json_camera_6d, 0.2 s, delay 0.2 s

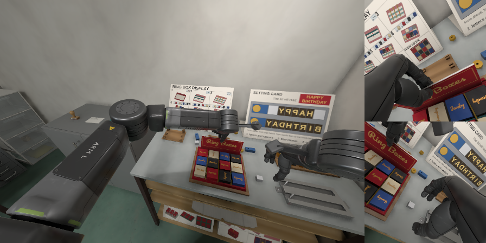R 306 157 409, 1 82 57, 26 -56 79, 54, tips 15 12 124, 24 81 126, 7 81 125, -10 40 66, -21 39 60. L 196 86 603, 7 77 63, -17 63 -75, 0, tips 14 -38 124, 23 -51 126, 6 -53 125, -10 -43 56, -22 -41 51. Base. Head 15 31. Camera 542, -2 -82 -58
{"right": {"position": [0.306, 0.157, 0.409], "rotation": [-0.965, -0.140, 0.224, 0.263, -0.558, 0.787], "gripper": 0.054, "thumb": [0.015, 0.012, 0.124], "index": [0.024, 0.081, 0.126], "middle": [0.007, 0.081, 0.125], "ring": [-0.010, 0.040, 0.066], "little": [-0.021, 0.039, 0.060]}, "left": {"position": [0.196, 0.086, 0.603], "rotation": [0.982, 0.053, -0.181, -0.173, 0.633, -0.755], "gripper": 0.000, "thumb": [0.014, -0.038, 0.124], "index": [0.023, -0.051, 0.126], "middle": [0.006, -0.053, 0.125], "ring": [-0.010, -0.043, 0.056], "little": [-0.022, -0.041, 0.051]}, "base": [0.000, 0.000, 0.000], "head": [0.259, 0.544]}

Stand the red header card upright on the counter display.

{"right": {"position": [0.306, 0.157, 0.409], "rotation": [-0.965, -0.138, 0.225, 0.263, -0.558, 0.787], "gripper": 0.054, "thumb": [0.015, 0.012, 0.124], "index": [0.024, 0.081, 0.126], "middle": [0.007, 0.081, 0.125], "ring": [-0.010, 0.040, 0.066], "little": [-0.021, 0.039, 0.060]}, "left": {"position": [0.193, 0.090, 0.606], "rotation": [0.982, 0.053, -0.181, -0.173, 0.633, -0.754], "gripper": 0.000, "thumb": [0.016, -0.049, 0.120], "index": [0.022, -0.045, 0.124], "middle": [0.005, -0.049, 0.123], "ring": [-0.010, -0.044, 0.055], "little": [-0.021, -0.041, 0.052]}, "base": [0.000, 0.000, 0.000], "head": [0.258, 0.544]}
